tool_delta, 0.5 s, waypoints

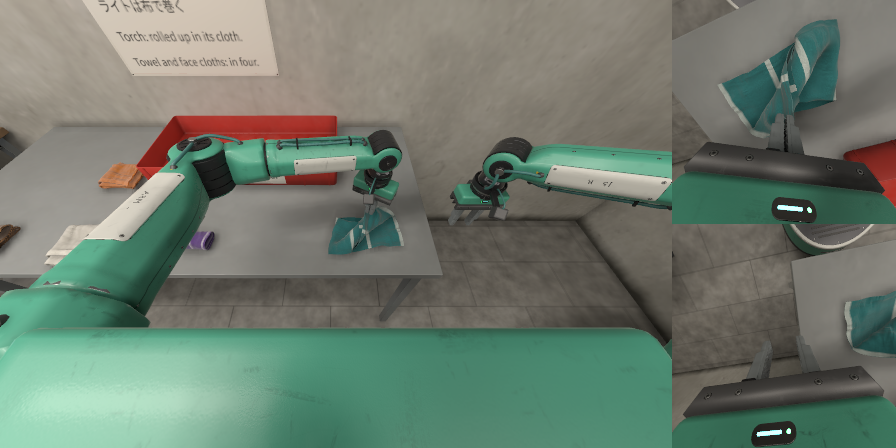R 349 511 368, -1 100 -1, -100 -1 0, 36. L 103 529 421, -1 100 0, -87 -1 50, 3. Base. Head 0 55. Camera 627, 0 82 57, 100 0 0

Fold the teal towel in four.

R509587527500500500500 L480568483500500533501 B500500500
